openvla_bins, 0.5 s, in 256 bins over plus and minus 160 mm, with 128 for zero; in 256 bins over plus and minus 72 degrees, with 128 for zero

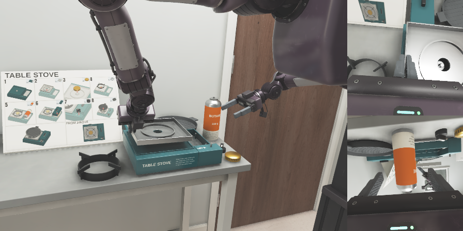R 236 -19 1179, -89 42 -18, 33 32 -89, 96. L -141 46 959, -25 52 82, 94 -7 33, 3. Base. Camera 476, 4 -94 -33

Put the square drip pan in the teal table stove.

128 128 128 128 128 128 223 128 141 133 129 129 126 0 128 128 128
